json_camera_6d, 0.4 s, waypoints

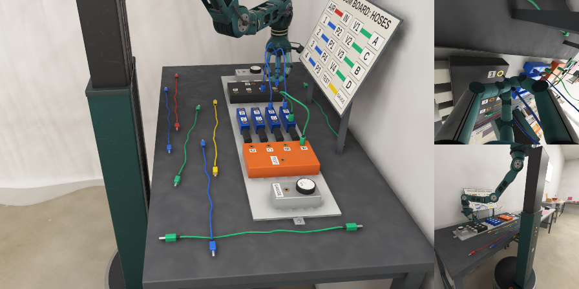R 213 -234 1395, -6 100 -5, -15 -6 -99, 1, tips 0 -1 146, 12 7 151, -11 6 152. Base. Camera 647, 0 -84 -54
{"arm": {"position": [0.213, -0.234, 1.395], "rotation": [0.987, 0.047, -0.153, -0.150, -0.058, -0.987], "gripper": 0.001, "thumb": [0.000, -0.001, 0.146], "index": [0.012, 0.007, 0.151], "middle": [-0.011, 0.006, 0.152]}, "base": [0.000, 0.000, 0.000]}

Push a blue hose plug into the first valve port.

{"arm": {"position": [0.212, -0.231, 1.398], "rotation": [0.987, 0.044, -0.153, -0.150, -0.073, -0.986], "gripper": 0.016, "thumb": [0.000, 0.000, 0.146], "index": [-0.023, -0.007, 0.123], "middle": [0.025, -0.008, 0.122]}, "base": [0.000, 0.000, 0.000]}
